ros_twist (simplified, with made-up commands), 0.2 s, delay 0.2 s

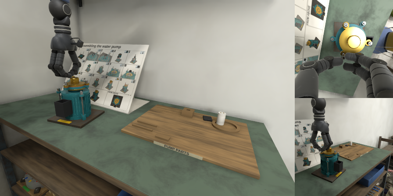R 702 -13 178, 0 0 -100, -100 5 0, 1, tips 0 -14 159, 15 11 160, -15 8 160. Base. Camera 141 -498 303, 93 20 -30, 22 -97 4

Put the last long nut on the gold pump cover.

twist: {linear: {x: 0.005, y: -0.002, z: -0.001}, angular: {x: 0.00, y: 0.00, z: 0.00}}
gripper: {position: 0.000}
thumb: {thumb_x: 0.000, thumb_y: 0.000, thumb_z: 0.000}
index: {index_x: 0.000, index_y: 0.000, index_z: 0.000}
middle: {middle_x: 0.000, middle_y: 0.000, middle_z: 0.000}
cmd_vel: {linear: {x: 0.000, y: 0.000}, angular: {z: 0.00}}
